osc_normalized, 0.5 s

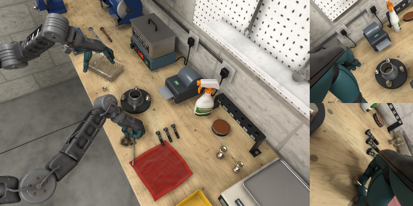R 687 -203 -2, -14 -28 -95, 89 -45 0, 0, tips 18 36 106, 19 53 108, 6 45 63, -10 38 59. L 656 42 250, 0 0 -100, -100 0 0, 96, tips 15 12 123, 21 -106 124, 4 -106 125, -13 -107 122. Base. Camera 522 -674 865, 31 55 -78, 88 -48 1

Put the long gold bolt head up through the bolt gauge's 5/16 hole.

[0.002, -0.022, 0.252, 0.422, -0.232, -0.020, 1.00, 0.000, 0.000, 0.000, 0.000, 0.000, 0.000, 0.000, 0.000, 0.000, 0.000, 0.000, 0.000, 0.002, 0.002, 0.017, 0.000, 0.000, 0.000, -1.00, 0.000, 0.000, 0.000, 0.000, 0.000, 0.000, 0.000, 0.000, 0.000, 0.000, 0.000, 0.000, 0.000, 0.000, 0.000]
